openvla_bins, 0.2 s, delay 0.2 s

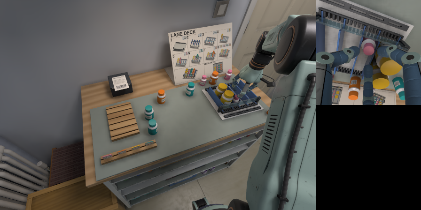R 405 -66 762, -3 64 76, -100 5 -8, 36, tips 0 -26 147, 22 13 146, -22 13 147. Base. Head -19 50. Camera 1518, 0 -65 -76

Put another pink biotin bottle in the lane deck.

128 128 128 128 128 128 64 128 128 128 128 128 128 128 128 128 128 117 128 128 128
